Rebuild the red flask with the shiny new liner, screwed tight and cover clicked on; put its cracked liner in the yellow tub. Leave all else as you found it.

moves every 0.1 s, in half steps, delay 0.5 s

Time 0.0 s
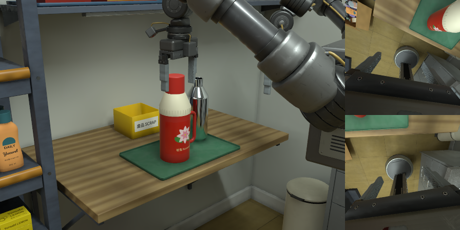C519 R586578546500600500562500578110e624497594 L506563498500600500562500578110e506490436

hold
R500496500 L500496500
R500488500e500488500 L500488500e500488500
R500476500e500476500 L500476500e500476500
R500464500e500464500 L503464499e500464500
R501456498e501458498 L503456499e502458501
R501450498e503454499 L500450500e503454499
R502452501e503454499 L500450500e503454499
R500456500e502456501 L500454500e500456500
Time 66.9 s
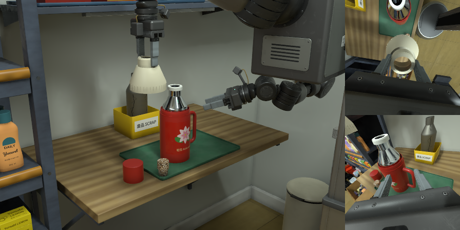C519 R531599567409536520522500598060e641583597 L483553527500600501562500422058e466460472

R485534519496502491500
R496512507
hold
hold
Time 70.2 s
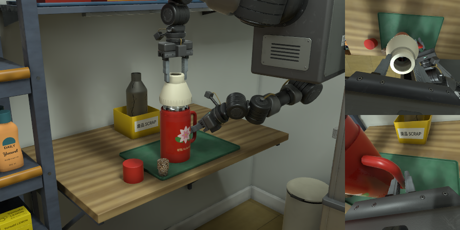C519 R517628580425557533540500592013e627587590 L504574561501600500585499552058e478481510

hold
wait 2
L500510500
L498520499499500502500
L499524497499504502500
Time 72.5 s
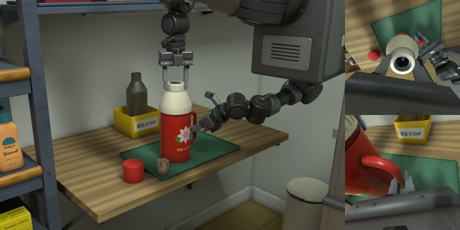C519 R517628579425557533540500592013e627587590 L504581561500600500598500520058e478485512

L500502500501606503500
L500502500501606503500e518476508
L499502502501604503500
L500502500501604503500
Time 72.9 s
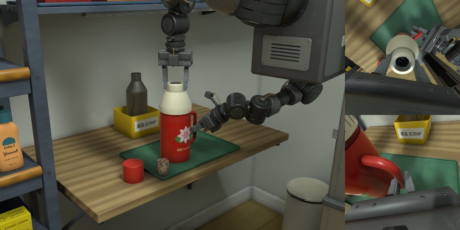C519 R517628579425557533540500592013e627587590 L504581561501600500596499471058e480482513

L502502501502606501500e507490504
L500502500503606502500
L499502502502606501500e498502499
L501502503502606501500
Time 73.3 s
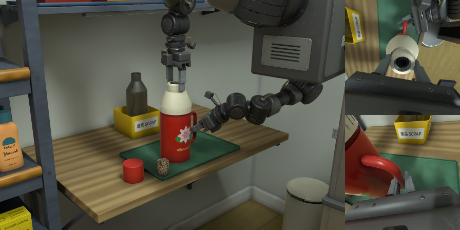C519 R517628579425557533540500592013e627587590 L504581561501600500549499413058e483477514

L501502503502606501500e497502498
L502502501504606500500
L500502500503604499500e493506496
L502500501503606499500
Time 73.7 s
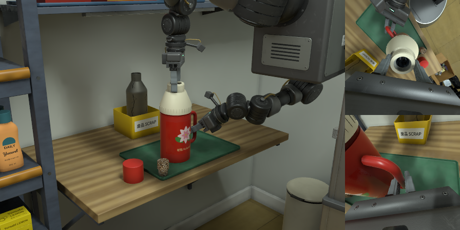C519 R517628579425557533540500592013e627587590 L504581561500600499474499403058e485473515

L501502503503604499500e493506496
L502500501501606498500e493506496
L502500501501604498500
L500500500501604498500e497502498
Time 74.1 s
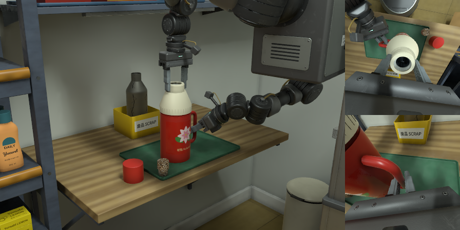C519 R517628579425557533540500592013e627587590 L504581561500600499414499449058e486473515

L502500501501606498500
L502500501501606498500e493506496
L502500501500606500500
L500500500500606500500e497504498
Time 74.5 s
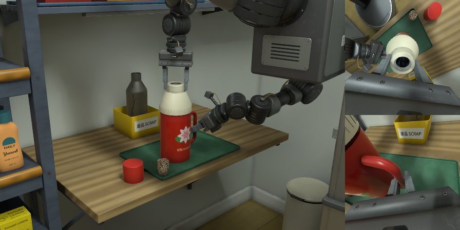C519 R517628579425557533540500592013e627587590 L504582561499600499403499524058e486474515

L500500500500598500518
L500500500500562500500
L500500500500524500500
hold
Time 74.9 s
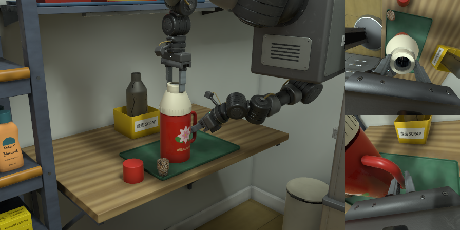C519 R517628579425557533540500592013e627587590 L504582561499600500447500585058e486474515

L500500500500492500500
L500500500500452500500
L500500500500412500500
L500500500501390498500
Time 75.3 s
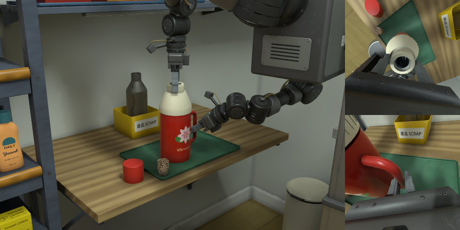C519 R517628579425557533540500592013e627587590 L504582561500600500509500600073e486473515

L500500500501386498500
L500500500500388500500
L500500500500386500500
L501500498500384500500
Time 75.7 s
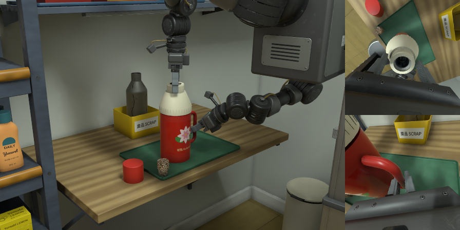C519 R517628579425557533540500592013e627587590 L504582561500600500497500600076e485474515

L500500500500386500500
L500500500501386498500e492522498
L500500500501388498500
L501500498500386500500
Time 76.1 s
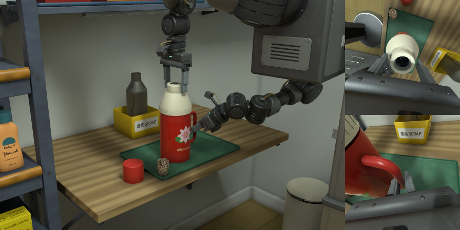C519 R517628579425557533540500592013e627587590 L504582561500600500426500567076e481480514

L500500500500386500500
L500500500500386500500e498502499
L500500500500386500500
L500500500500388500500e502496501
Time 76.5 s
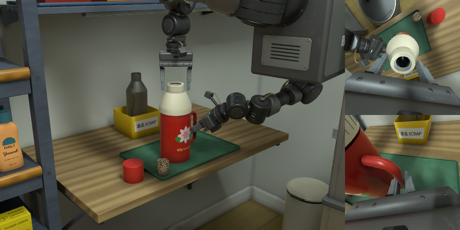C519 R517628579425557533540500592013e627587590 L504582561500600500401500490076e479485512

L500502500501386498500e502496501
L500500500501386498500
L501498498498384499500e502498501
L501500498498386499500
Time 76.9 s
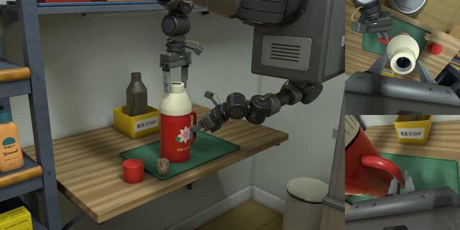C519 R517628579425557533540500592013e627587590 L504582561500600500441500419076e477489512

L500500500500388500500e502498501
L500500500500386500500e500498500
L500498500500386500500e498500499
L500500500501388498500e500498500
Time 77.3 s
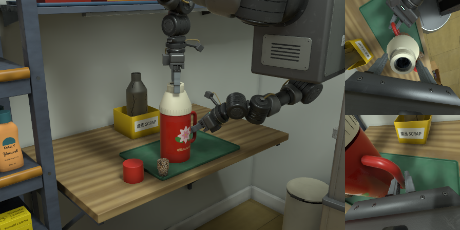C519 R517628579425557533540500592013e627587590 L504582561500600501519501402076e477489512

L500500500500386500500
L500500500500386500500e495514497
L500500500500392500500
L500500500500432500500
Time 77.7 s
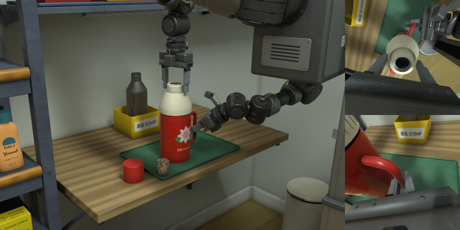C519 R517628579425557533540500592013e627587590 L504582561500600500586500449076e477489512

L500500500500474500500
hold
hold
L500500500500502500470
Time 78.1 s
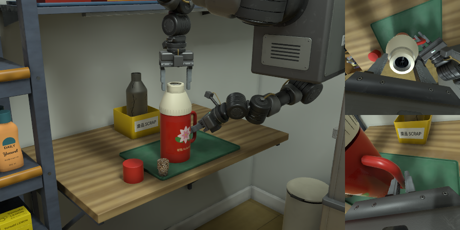C519 R517628579425557533540500592013e627587590 L504582561500600500596500528076e477490512

hold
hold
hold
hold
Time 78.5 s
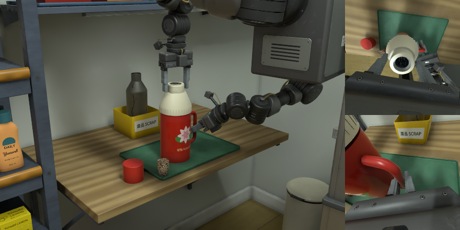C519 R517628579425557533540500592013e627587590 L504582561500600500583500556076e477492512

hold
L502500501500506500500
L502500501500544500500
L500500500500584500500e503478499
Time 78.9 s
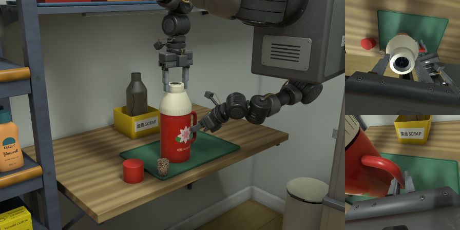C519 R517628579425557533540500592013e627587590 L504582561500600500583500555060e477492512

L500500500500604500500
L502500501500608500500
L502500501500610500500
L500500500500610500500e510474503
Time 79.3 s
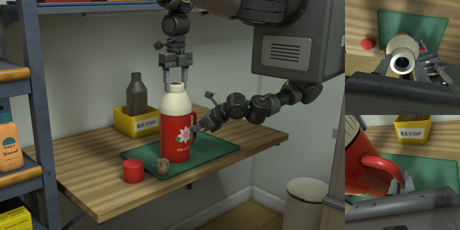C519 R517628579425557533540500592013e627587590 L504582561500600500584500554059e477492512

L501500498500608500500
L500500500500608500500
L500500500499610502500e511474504
L500500500499610502500
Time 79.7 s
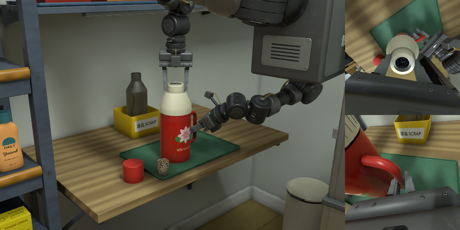C519 R517628580425557533540500592013e627587590 L504582561500600500598500478059e478487512

L500500500502610501500
L500500500502610501500e517474507
L500500500501610503500
L500500500501610503500
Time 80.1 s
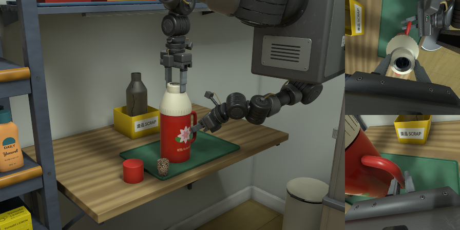C519 R517628579425557533540500592013e627587590 L504582561500600500561500421059e479483513

L500500500502608501500
L499500502500608500500e505494503
L499500502500608500500
L500500500502610501500e498500499
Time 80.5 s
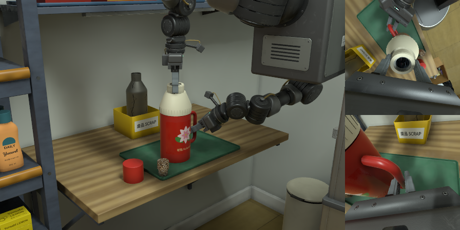C519 R517628579425557533540500592013e627587590 L504582561501600500485500401059e482478514

L502500501502608501500
L500500500502606501500e497504498
L500500500502596501500
L500500500502582501500e498502499
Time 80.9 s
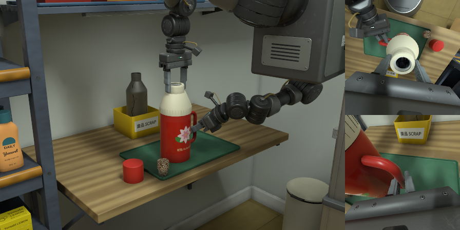C519 R517628580425557533540500592013e627587590 L504582561500600500419500442059e485475515

L499500502500566500500e495506497
L502500501500554500500
L500500500502544501500
L502498501502536501500
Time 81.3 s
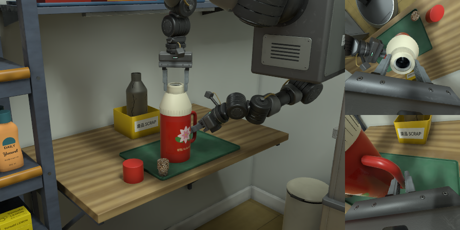C519 R517628580425557533540500592013e627587590 L504582561500600500401500517059e485474515

L502498501502522501500
L503500499500512500500
L501500498
hold
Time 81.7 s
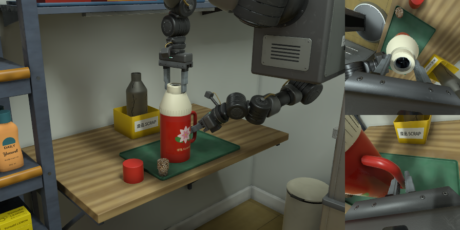C519 R517628579425557533540500591013e627587589 L504583561500600500422500562059e485475515

R496502502501498498523 L501500498498504499521
hold
hold
R497500501 L501500498500504500500
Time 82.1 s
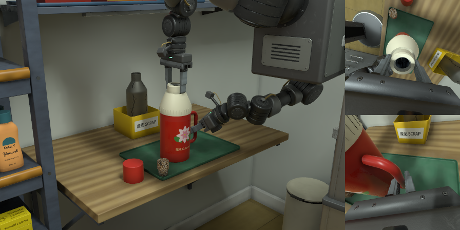C519 R517628579425557533540500591013e627587589 L504582561499600501432499573059e486474515

hold
hold
R504498498 L500494500
R518486492 L500470500500502500500
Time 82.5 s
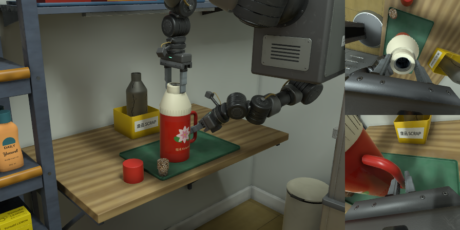C519 R517628579425558533540500592017e627587590 L504583561500600500432500574068e486474515

R536474486e520498505 L498446496500506500500
R550462478e528498504 L492434473500510500500
R558456475 L487438446500514500500
R554456473 L477462418500514500500
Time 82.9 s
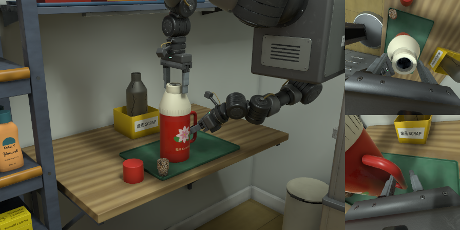C519 R517628579425558533540500592036e627587590 L504583561500600500434500575080e486474515

R547464478 L469488397500512500500
R525480489 L465510391498512499500e436508418
R509494496 L467526396498514499476e438524423
L475556419498516499500e441556446
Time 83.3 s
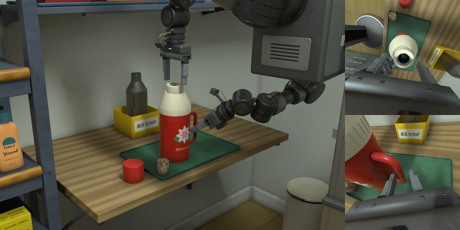C519 R523623577425558532540500592036e630587590 L504573559500600500437500577080e485467511

L484582447500516500500e450582474
R499502502 L492604473500514500500e460608498
L498610492499514502500e473614515
L500612500499512502500e480620514
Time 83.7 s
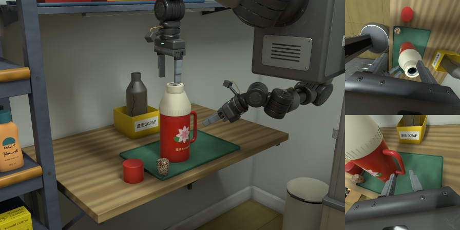C519 R533616573425558532539500592036e636588587 L498569539500600501445499583080e475461495

L502612501500508500500e488620509
L499612497500504500500
L500610500
L500598500e505596498
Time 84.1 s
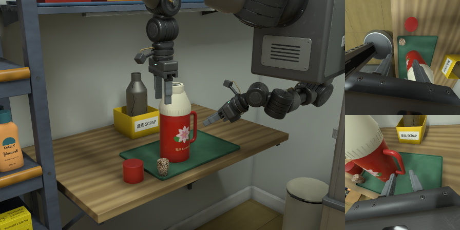C519 R533616572425558533540500592036e636589587 L494585527500600501454499589056e464478488

L502578501e505582491
L500544500
L500516500
hold
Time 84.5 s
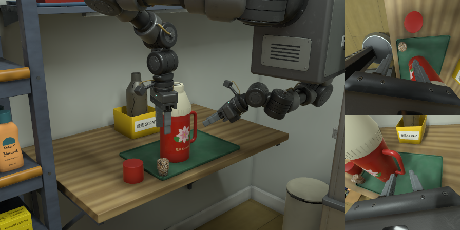C519 R533616573425558533540500592036e636589587 L494609526500600500460500592056e462502491

hold
L500522500
L500546500
L500554500
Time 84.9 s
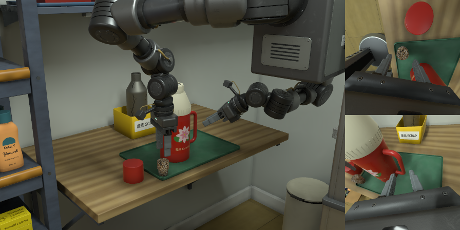C519 R533616573425558533540500592036e636588587 L494626527500600500461500592056e463518490

L500546500
L500526500
L500508500
hold
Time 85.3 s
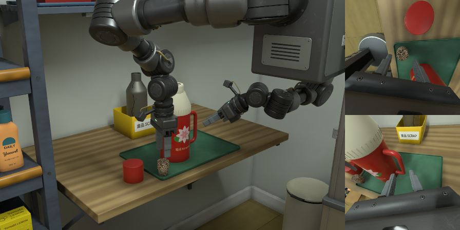C519 R533616573425558533540500592036e636588587 L494628527500600500460500592056e463519490

L501500498500500500474
hold
hold
hold
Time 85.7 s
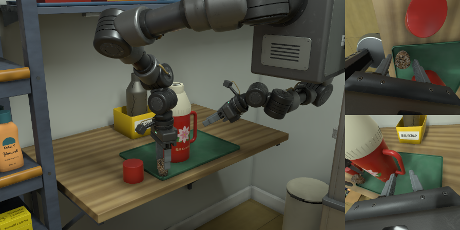C519 R533616573425558533540500592036e636588587 L494637527500600500460500592056e465526491

hold
hold
L500494500
L500474500500500500504
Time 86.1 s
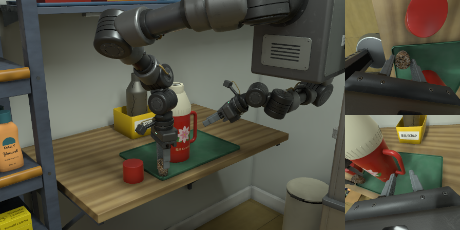C519 R533616573425558533540500592036e636588587 L494637526500600500461500592037e465527491

L500448500
L500420500
L500404500
L500396500
L500392500e490416494
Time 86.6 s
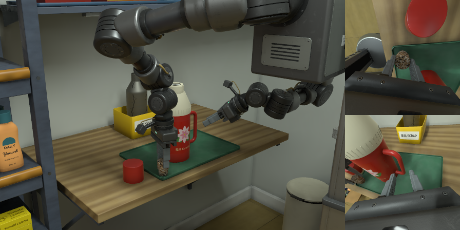C519 R533616573425558533540500592036e636588587 L494636526500600500460500592037e465526491

L501394498e496412495
L500394500
L500394500
L500394500
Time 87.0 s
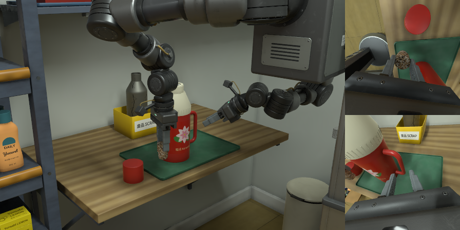C519 R533616573425558533540500592036e636588587 L494619526500600501461499592037e462515489

L500394500
L503396506
L509404526e521424503
L514418552e533434528
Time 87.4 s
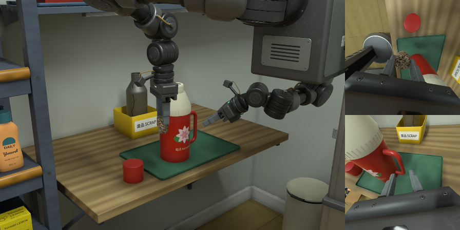C519 R533616573425558533540500592036e636589587 L494596526500600500460500592037e460497487

L522446579
L527474594
L527490603
L526498600
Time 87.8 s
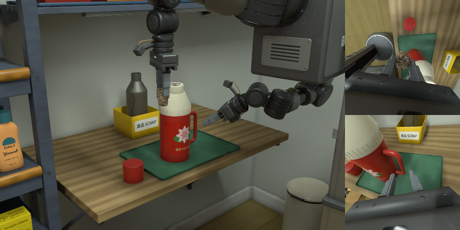C519 R533616572425558533540500592036e636589587 L494574527500600500460500592037e461481483

L524500587
L521500569
L512500539
hold
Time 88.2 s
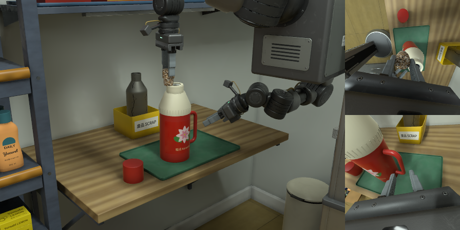C519 R533616573425558533540500592036e636589587 L499564544500600499460500592037e469471493

hold
L497500498
hold
L500504500
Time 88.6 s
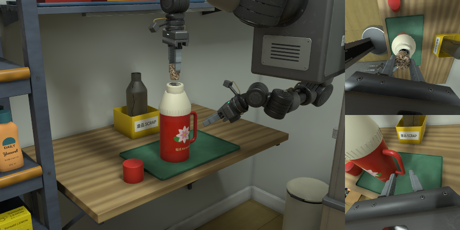C519 R533616573425558533540500592036e636589587 L504564561500600500460500592037e479473508

L500522500
L499540502
L497546501
L498544499
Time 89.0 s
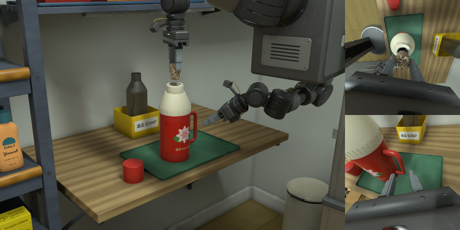C519 R533616572425558533540500592036e636589587 L504564562500600500460500592037e480473509

L500536500
L503526499
L500516500
hold
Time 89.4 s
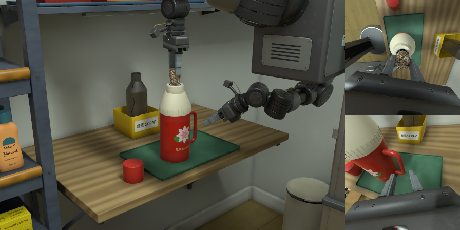C519 R533616573425558533540500592036e636589587 L504569562500600500460500592037e480476510

L498510499
hold
L498510499500500500519
hold
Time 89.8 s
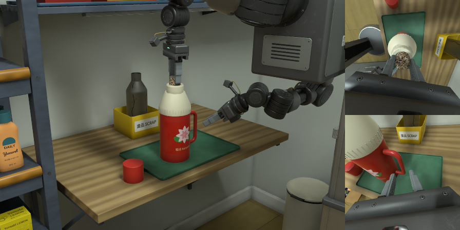C519 R533616572425558533540500592036e636588587 L504575562500600500460499592037e479481511

hold
hold
L500500500
hold
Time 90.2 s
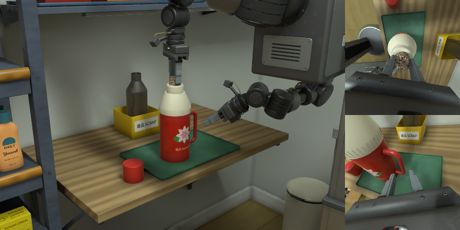C519 R533616572425558533540500592036e636589587 L504575562500600501460499592037e479481512

hold
hold
hold
hold
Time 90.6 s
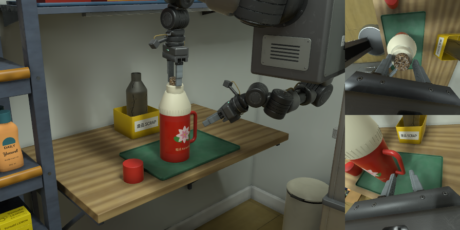C519 R532616573425558533540500592036e636589587 L503577562500600500460500592056e479482512

hold
hold
L501494498
L500472500
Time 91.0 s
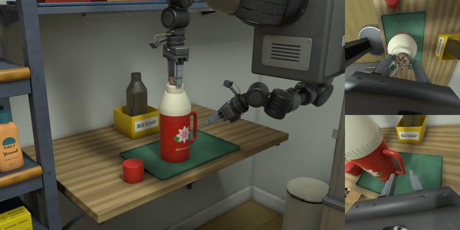C519 R533616573425558533540500592036e636589587 L504576562500600500460499592056e479482512

L498446496
L480438475
L460448450e473452443
L442470428e457468425
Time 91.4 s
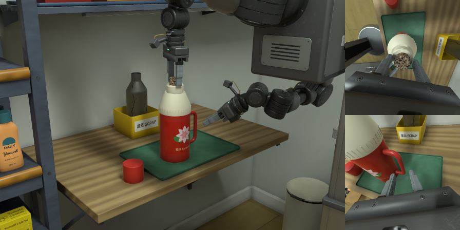C519 R533616573425558533540500592036e636589587 L504576562500600500460499592056e479482512

L430490417
L424500411
L424502411
L428504413
